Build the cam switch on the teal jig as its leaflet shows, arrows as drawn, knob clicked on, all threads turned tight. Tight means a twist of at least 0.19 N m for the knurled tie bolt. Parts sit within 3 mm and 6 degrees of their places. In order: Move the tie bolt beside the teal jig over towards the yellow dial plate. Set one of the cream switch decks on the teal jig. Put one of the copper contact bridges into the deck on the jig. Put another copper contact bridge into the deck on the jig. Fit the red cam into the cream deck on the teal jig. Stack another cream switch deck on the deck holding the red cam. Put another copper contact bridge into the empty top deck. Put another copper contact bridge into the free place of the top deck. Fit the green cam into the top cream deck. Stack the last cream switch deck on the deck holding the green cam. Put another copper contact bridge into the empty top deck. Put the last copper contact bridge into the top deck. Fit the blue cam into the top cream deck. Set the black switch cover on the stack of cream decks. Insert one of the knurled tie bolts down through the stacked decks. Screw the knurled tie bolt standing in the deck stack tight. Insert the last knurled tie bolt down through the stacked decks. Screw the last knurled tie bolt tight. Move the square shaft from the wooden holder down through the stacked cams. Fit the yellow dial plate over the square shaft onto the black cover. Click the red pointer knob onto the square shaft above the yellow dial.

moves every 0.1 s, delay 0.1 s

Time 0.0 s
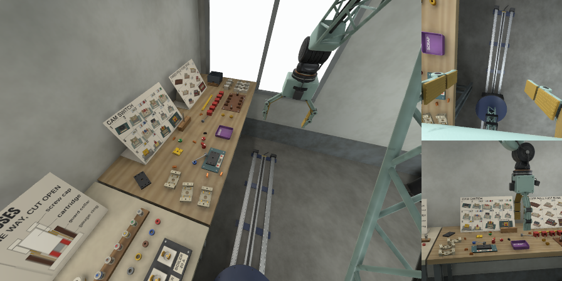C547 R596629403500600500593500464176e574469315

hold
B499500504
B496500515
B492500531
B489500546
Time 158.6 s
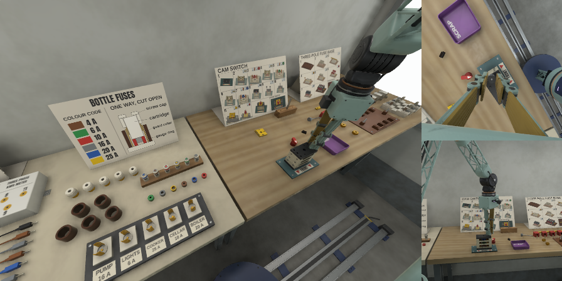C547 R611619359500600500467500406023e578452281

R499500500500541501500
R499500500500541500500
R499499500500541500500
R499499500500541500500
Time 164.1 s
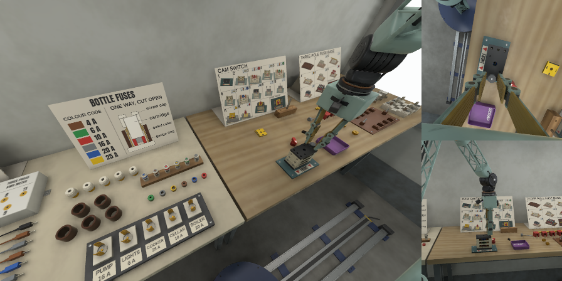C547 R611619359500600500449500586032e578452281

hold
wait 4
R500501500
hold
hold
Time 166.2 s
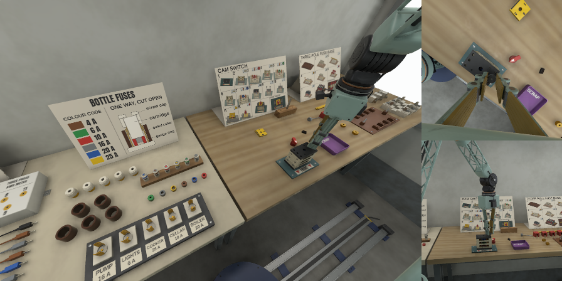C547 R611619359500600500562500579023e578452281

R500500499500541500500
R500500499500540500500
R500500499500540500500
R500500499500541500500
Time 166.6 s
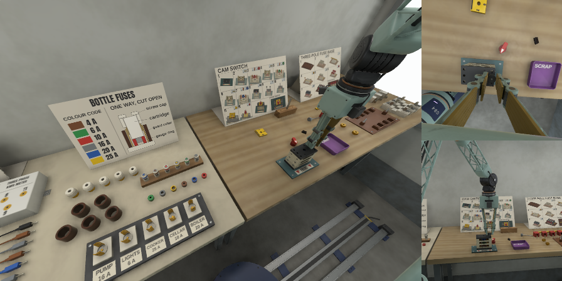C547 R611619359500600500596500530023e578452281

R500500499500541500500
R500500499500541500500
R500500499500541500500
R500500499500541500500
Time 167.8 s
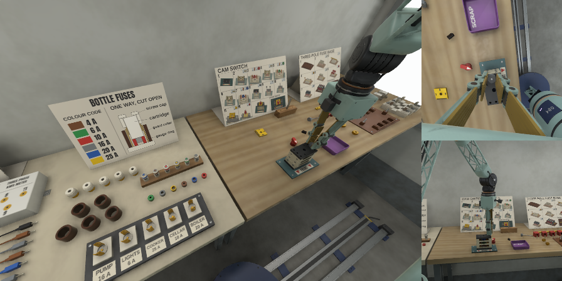C547 R611619359501600500505500400023e578452281

R499500499500541500500
R499500499500541500500
R499500500500541500500
R500500499500542500500
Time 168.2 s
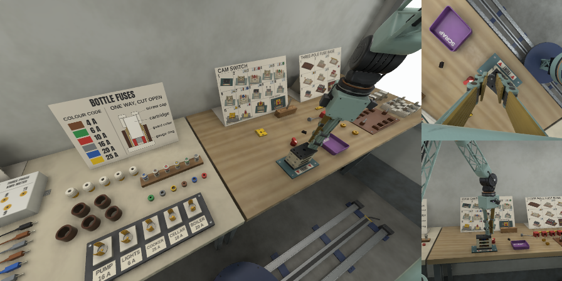C547 R611619359500600500448500414024e578452281

R500500499500542500500
R500500499500542500500
R500500499500532501500
hold
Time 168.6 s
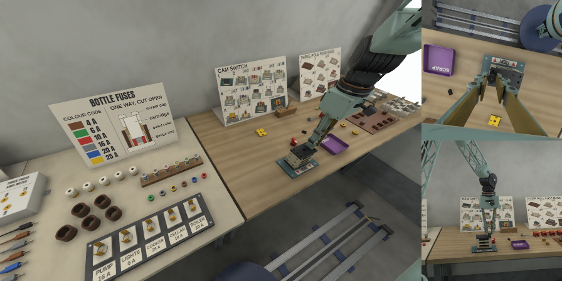C547 R611619359500600500409501459024e578452281

R500500500500504500500
hold
hold
R500500500500502500500
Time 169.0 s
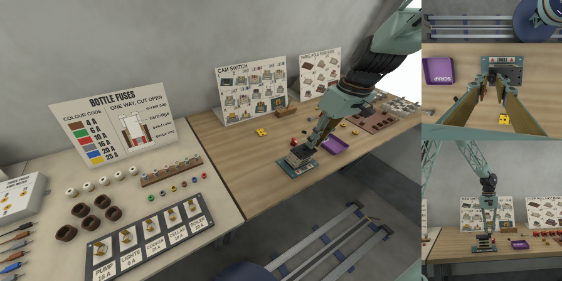C547 R611619359500600500404500471023e578452281

R500500500500507500500
R500500500500513500500
R499500500500515500500
R500500500500512500500
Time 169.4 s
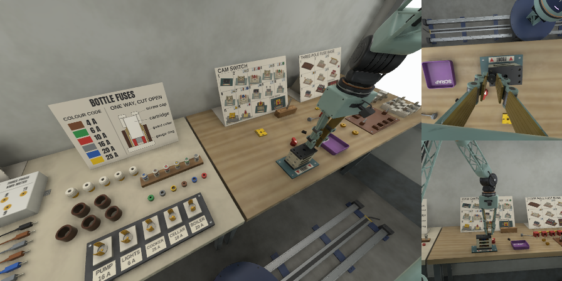C547 R611619359500600500402500479024e578452281

R500500500500507500500
hold
hold
R500500500500500500510
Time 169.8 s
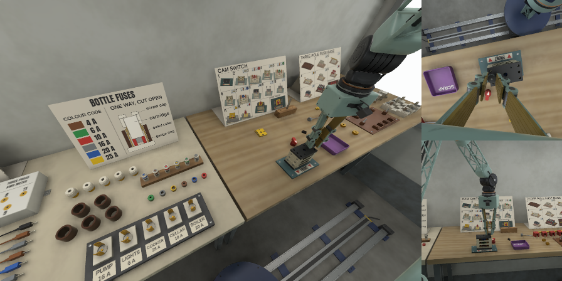C547 R611619359500600500400500490023e578452281

hold
hold
hold
R500499500
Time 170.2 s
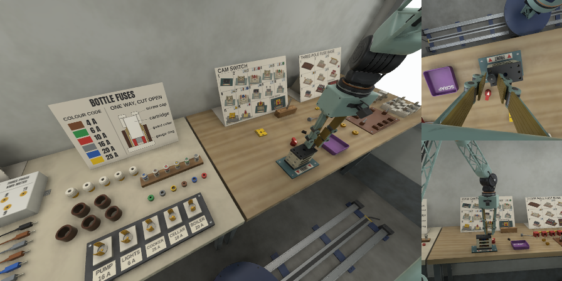C547 R611619359500600500400500490034e578452281

R500492500
R501485502500499500507
R505485510498493500500
R511492521496486500500
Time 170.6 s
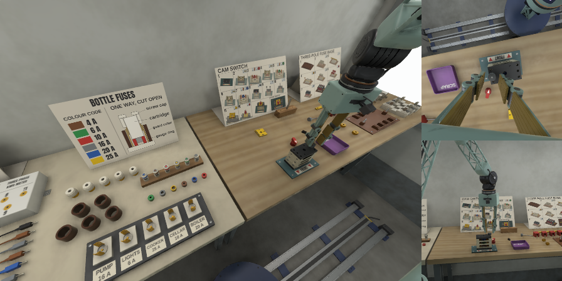C547 R611615359500600500401500489041e577451280

R517501533494478499500
R521504540494472497500
R523508546494469496500
R524510546494468495500
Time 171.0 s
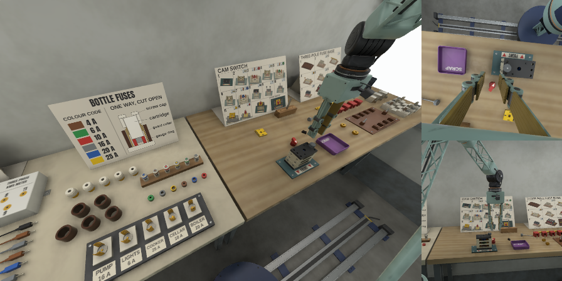C547 R619615373503600492410500456041e581456291

R524512547495467495500
R524513547496467494500
R524513545497467493500
R523514545498467492500
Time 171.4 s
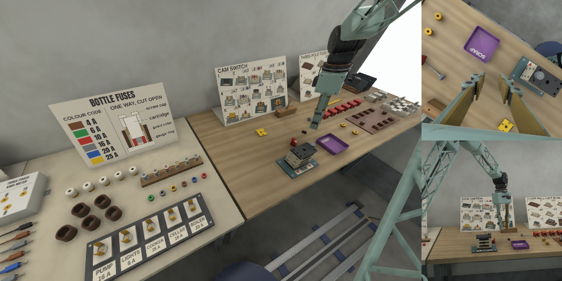C547 R629619393513598487440498420041e584468310

R523514545499467491500
R524515544500468491500
R523516542501468491500
R522515541502469491500
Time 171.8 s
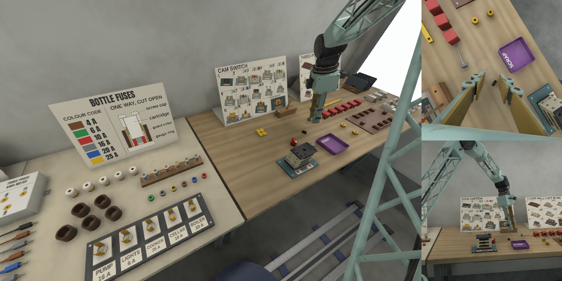C547 R639625411527596493482498402041e585477322

R520515538503471492500
R518514532503475493500
R515513525503480495500
R511511520504484496500
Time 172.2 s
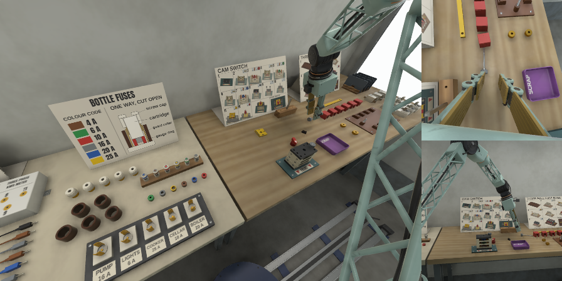C547 R647631425536593506521498402041e587483328

R508509513503489497500
R504507508503493498500
R502504504
R501501501501499499500
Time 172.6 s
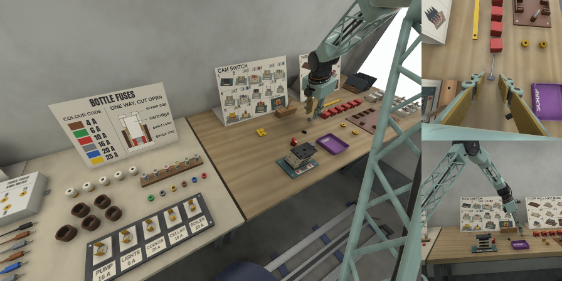C547 R650634430538592513534500406041e588485330

hold
hold
R500509500500501500500
R500517500
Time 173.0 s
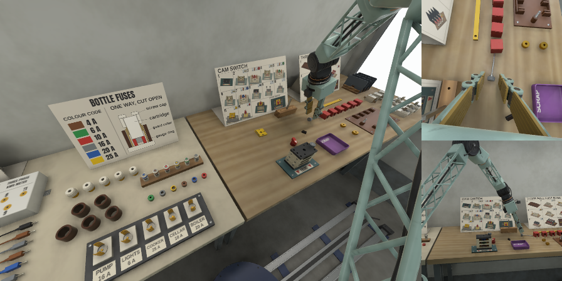C547 R650634431538591514534500406041e588485330

R500519500500501500500
R500514499
R500510500
R500508501500500500478
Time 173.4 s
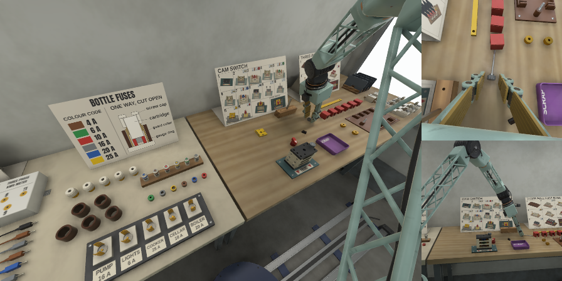C547 R650642431538591513533500406041e589488333

R500503500
R500502500
hold
hold
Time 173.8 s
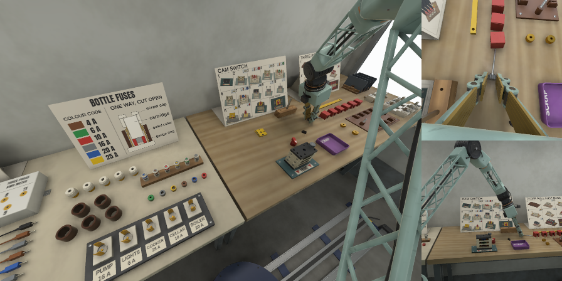C547 R650643431538591513533500406024e589490334

hold
R500500500500500500492
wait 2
R500488500
R500475500
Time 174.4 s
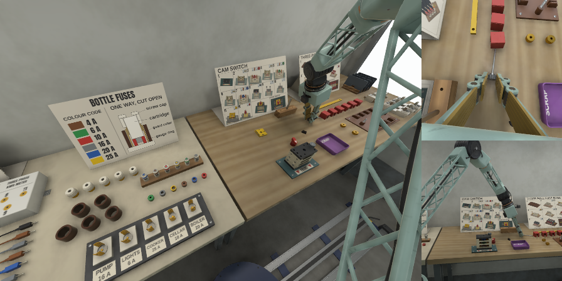C547 R650643430538591513533500406024e589489334

R500466500
R500467500
R499471499500500501500
R497475495499500502500
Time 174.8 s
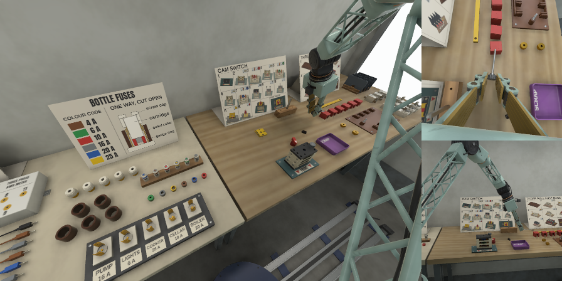C547 R650629431538591514533500406024e588484329

R492479486497500507500
R484479475495500512500
R478479466494499517500
R475479462492499520500
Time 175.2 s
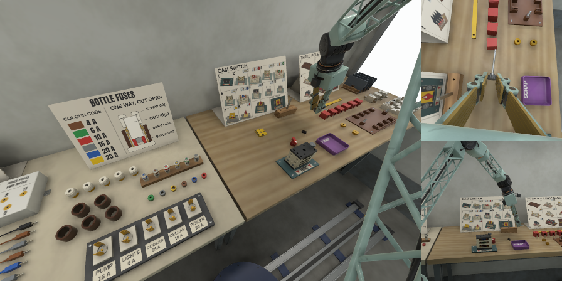C547 R645620423528595510534500406024e587478322

R474479460491499521500
R473480460490499522500
R473481459490499522500
R473482460490499522500
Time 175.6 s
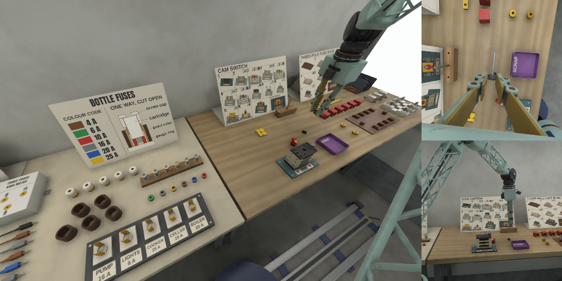C547 R634611407501600501535500406024e591471312

R473483459490498523500
R473483459489498523500
R473485458489499522500
R472486458489498522500
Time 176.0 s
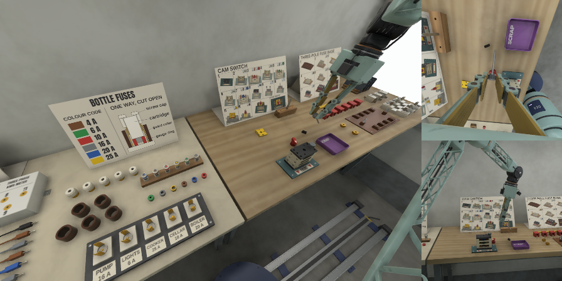C547 R622604390473596490537501407024e596469306

R472486458489498522500
R472487459489498523500
R472488457488498523500
R472490458488498522500
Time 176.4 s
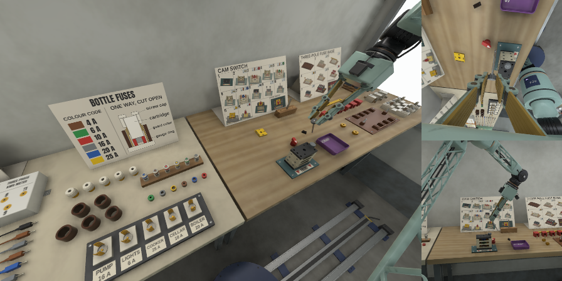C547 R610598372447582478539500408024e601469304

R474492461489498520500
R476494465490498519500
R480498470492498516500
R485502477493498512500
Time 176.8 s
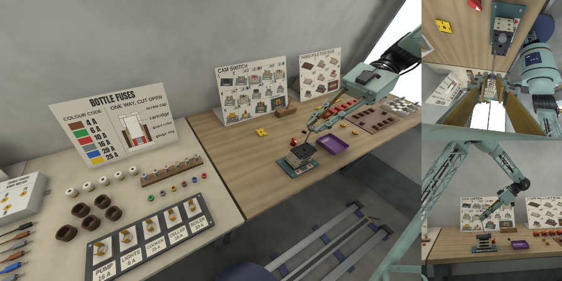C547 R599595357428562468541500409024e607472304

R491507486495499507500
R496510494497499503500
hold
R500502500
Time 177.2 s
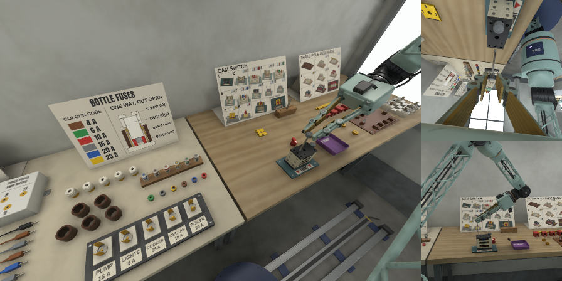C547 R596598352423553464542499409024e610476307

hold
hold
R500503500501500501500
R500506500
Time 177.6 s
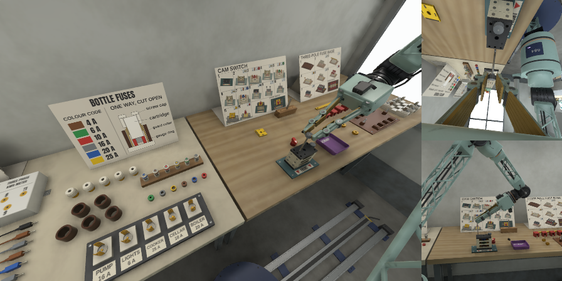C547 R596598352424554464542499409024e610476308

R500507500
R500506500
R500506500
R500505500
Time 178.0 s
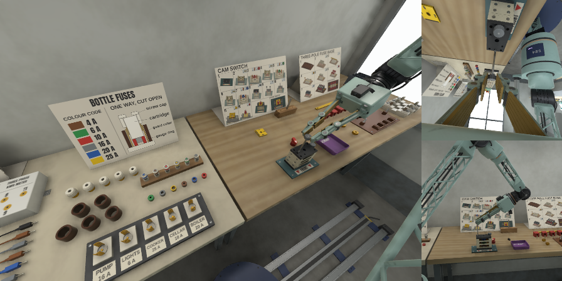C547 R596601352423553464542500409024e611477309

R500505500
hold
hold
R500499500
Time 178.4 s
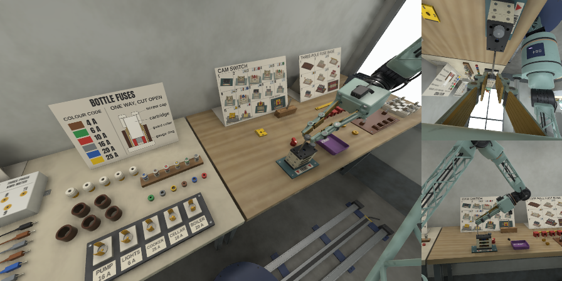C547 R596601352423552464542500409024e612478310

R500494500
R499491499
R500493500
R500496500
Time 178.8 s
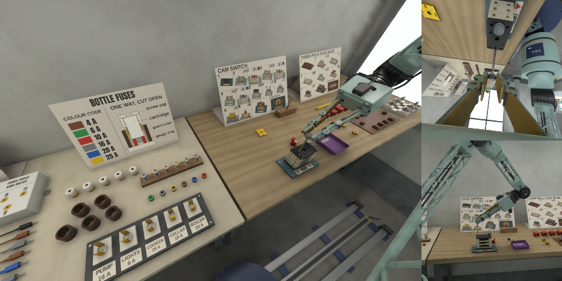C547 R596598352424554464542500409024e611476308

hold
hold
hold
R500503500
R500506500
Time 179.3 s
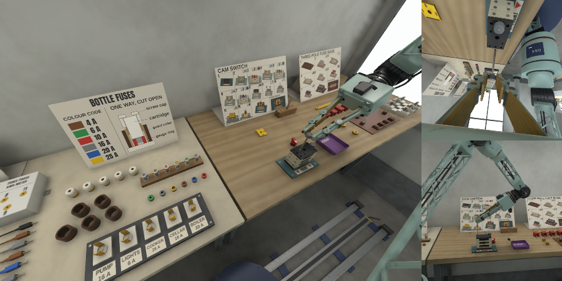C547 R596598352423553464542500409024e611476308

R500507500
R500506500
R500506500
R500506500
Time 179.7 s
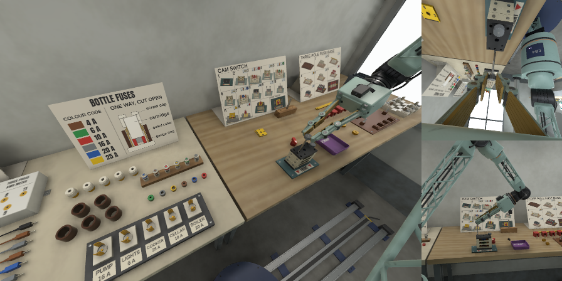C547 R596600352423553464542500409024e611477309

hold
hold
R500499501
R500494500
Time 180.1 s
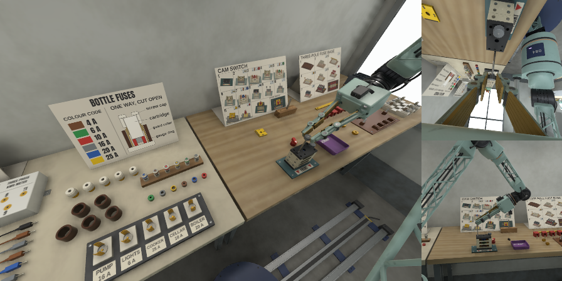C547 R596601352423552464542500409024e612478309

R500491500
R500493500
R500496500
hold
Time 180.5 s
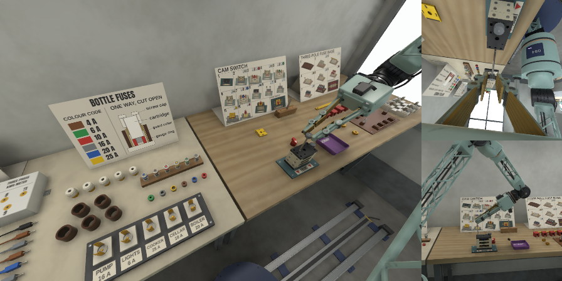C547 R596598352424554464542500409024e610476308

hold
hold
R500503500
R500506500
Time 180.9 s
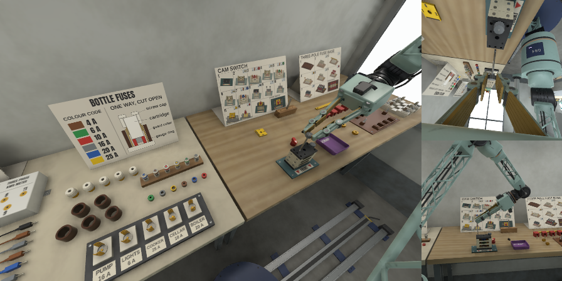C547 R596598352423553464542500409024e611476308

R500507501500500501500
R500506500
R500506500
R500506500
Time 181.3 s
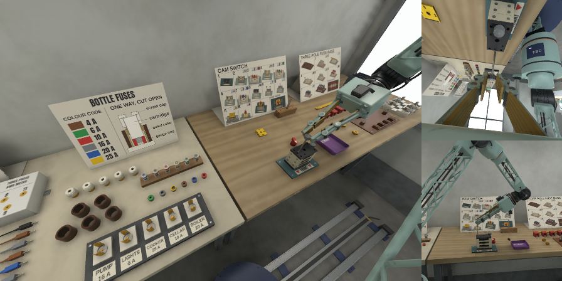C547 R596600352423552464542500409024e612477309

hold
hold
hold
R500499500
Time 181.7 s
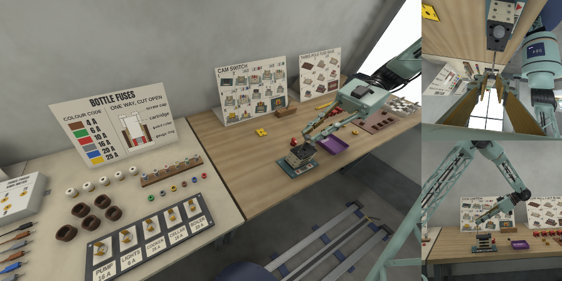C547 R596601352422551464542500409024e612478310

R500494500
R499491499
R500492500
hold
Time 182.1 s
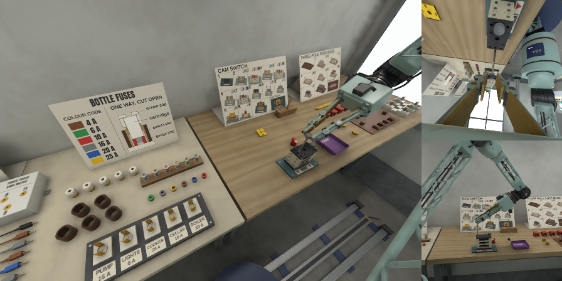C547 R596598352423553464542500409024e611476308

hold
hold
R500503500499500502500
R500506500499500503500
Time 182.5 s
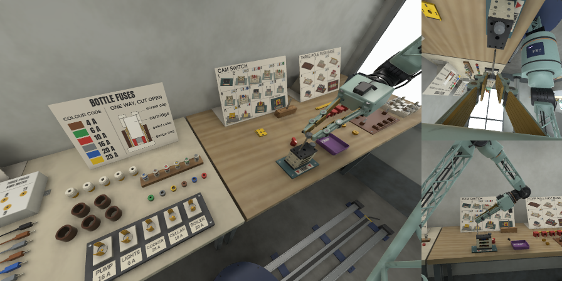C547 R596598352423552464542500409024e611476308

R501507501
R501506500
R500506500
R500506500
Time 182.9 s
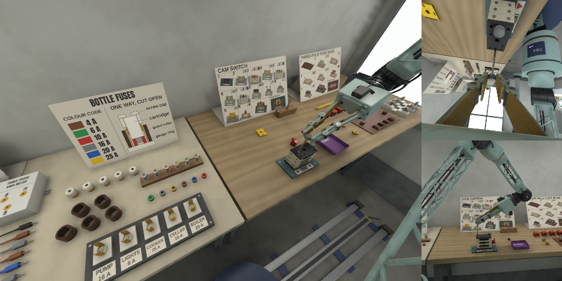C547 R596601352421550464542501409024e613479310

hold
R500501500
hold
hold
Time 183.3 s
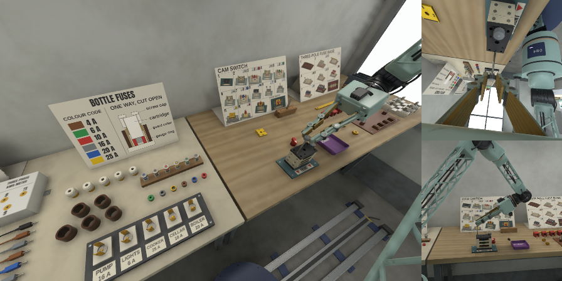C547 R596602352421550464542501409024e614480311

R500510500
R500521500
R500528500
R500528500
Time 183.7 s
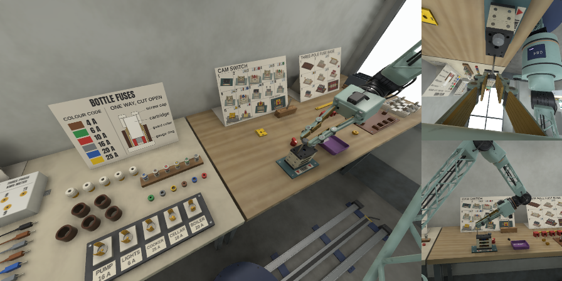C547 R596608352421550464542501409024e615481312

R500526500
R500522500
R500516500
R500510500501500499504
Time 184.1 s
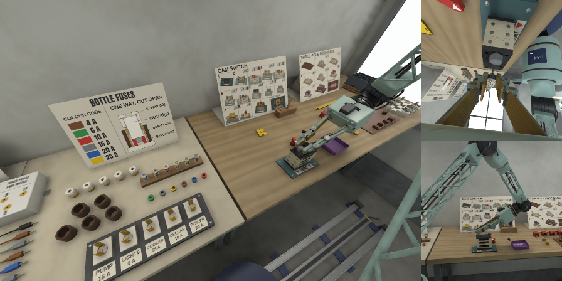C547 R596618352421549463542501409023e618487318

R500505500
hold
hold
hold
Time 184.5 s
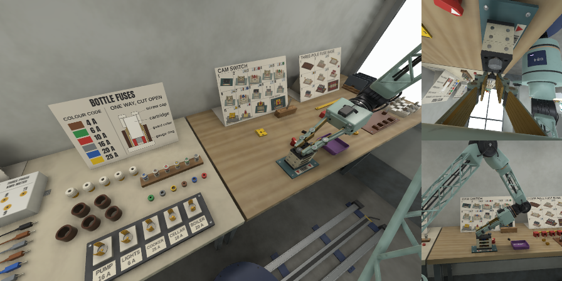C547 R596620352421550464542501409024e619488318

hold
R501500500500500500510
hold
hold
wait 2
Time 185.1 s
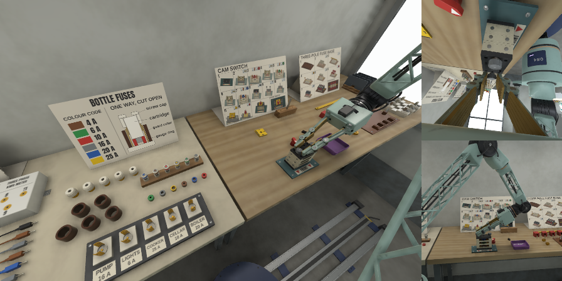C547 R596620352421550464542501409033e619488318

hold
R499499500502500495500
R498498500507500486500
R497496499510500478500
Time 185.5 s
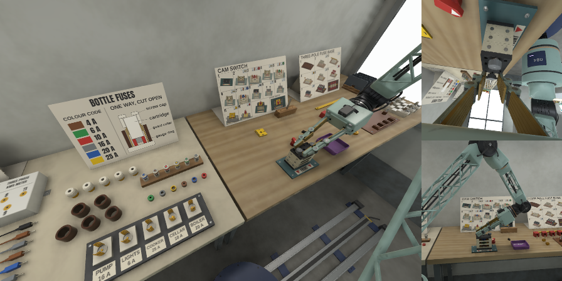C547 R596620352423552464542501409034e617487317

R497496498512500475500
R498497499512500475500
R497497499513495476500
R496498500514484476500
